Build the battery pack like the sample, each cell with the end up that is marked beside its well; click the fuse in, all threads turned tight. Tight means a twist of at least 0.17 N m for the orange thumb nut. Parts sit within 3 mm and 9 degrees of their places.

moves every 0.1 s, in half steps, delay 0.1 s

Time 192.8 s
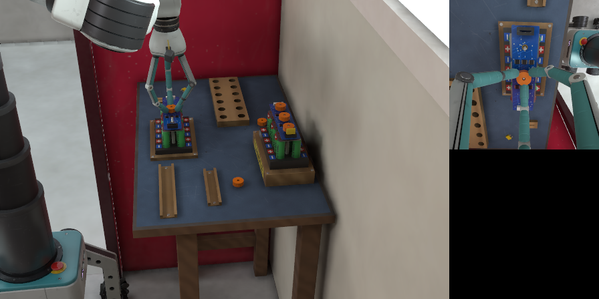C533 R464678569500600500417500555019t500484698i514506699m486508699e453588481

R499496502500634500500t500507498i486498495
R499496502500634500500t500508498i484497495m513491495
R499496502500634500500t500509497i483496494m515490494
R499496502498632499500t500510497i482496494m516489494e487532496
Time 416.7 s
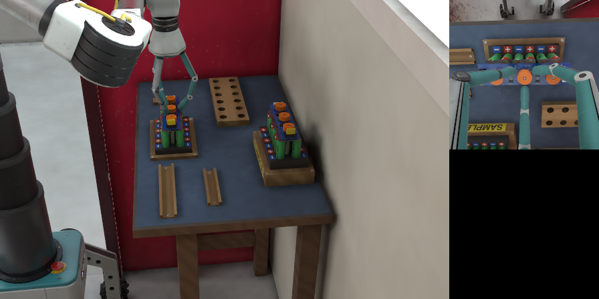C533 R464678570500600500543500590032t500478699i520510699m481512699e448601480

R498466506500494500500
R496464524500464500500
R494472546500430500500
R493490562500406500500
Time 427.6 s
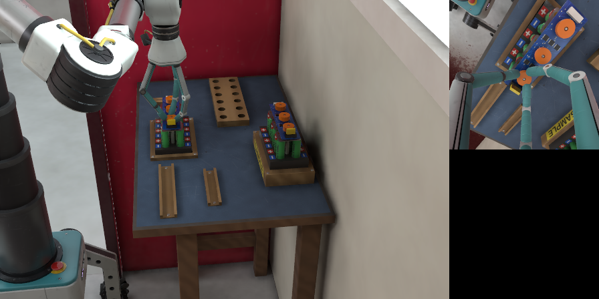C533 R465678558500600500598500522018t500485698i514502698m489512699e439608471

Rt500499500i501501500
Rt500498500i501502500m498500500
Rt500498500i501502500m498500500
Rt500498500i501502500m498500500
Rt500499500i500502500
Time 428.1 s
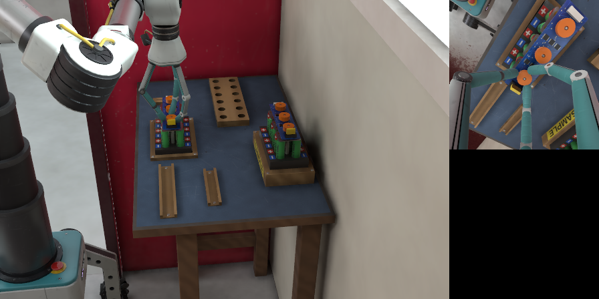C533 R465678558500600500598500521025t500482698i517504698m486514699e439608471

R498496501
R498482501t500501500
R498466501
R499444502
R498430501t500498500i502503500m497499500
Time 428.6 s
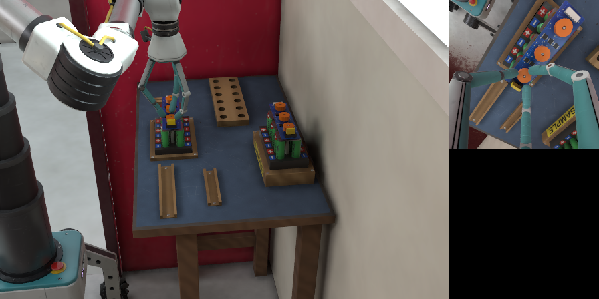C533 R465674558500600500598500521024t500483698i517505698m485514699e440606470

R497420503t500496501i502504501m496499500
R498416501i502504501m497499500
R498424501t500497501i501503501m498499500
R498438501
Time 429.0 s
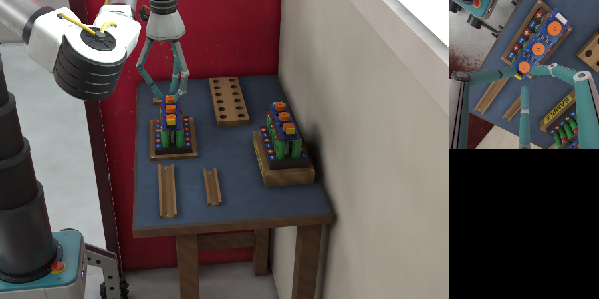C533 R465660558500600500598500521031t500479699i519510699m482512699e443601471

R497460503
hold
hold
R498498501
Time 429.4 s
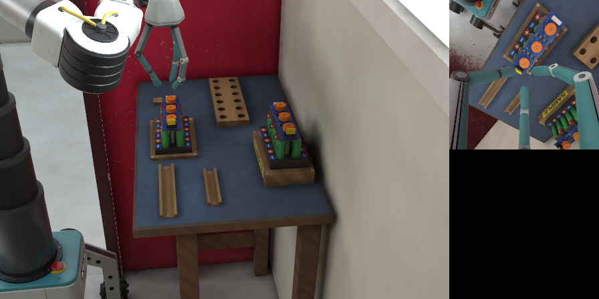C533 R465656558500600500598500521032t500478699i519511699m481512699e444599471

hold
hold
hold
hold
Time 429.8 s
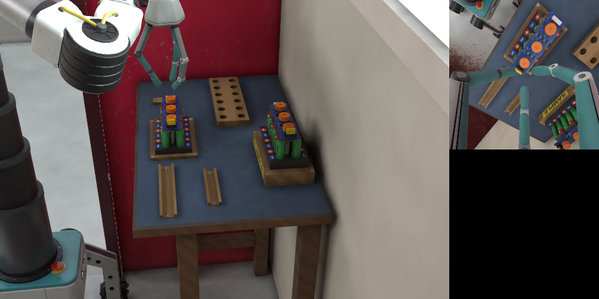C533 R465656558500600500598500521032t500478699i519511699m481512699e444599471

hold
hold
hold
hold
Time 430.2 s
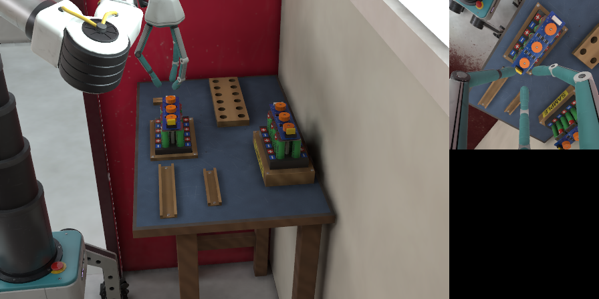C533 R465656558500600500598500521032t500478699i519511699m481512699e444599471

done
